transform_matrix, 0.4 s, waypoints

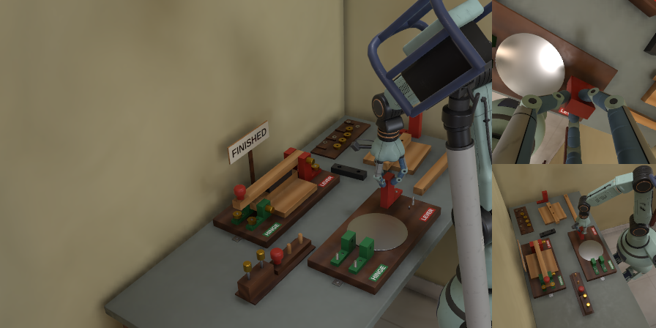R 295 -139 137, 3 -2 -100, -5 -100 2, 19, tips 0 -15 145, 15 8 146, -18 10 146. Base. Camera -385 1229 1150, 57 -64 -52, -78 -62 -9
matrix: 0.999 -0.047 0.028 0.295 -0.046 -0.999 -0.018 -0.139 0.029 0.017 -0.999 0.137; gripper: 0.019; thumb: 0.000 -0.015 0.145; index: 0.015 0.008 0.146; middle: -0.018 0.010 0.146
base: 0.000 0.000 0.000

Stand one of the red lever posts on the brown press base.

matrix: 0.999 -0.046 0.029 0.295 -0.046 -0.999 -0.019 -0.139 0.030 0.018 -0.999 0.119; gripper: 0.004; thumb: 0.000 -0.006 0.141; index: -0.002 -0.001 0.137; middle: -0.002 0.003 0.138
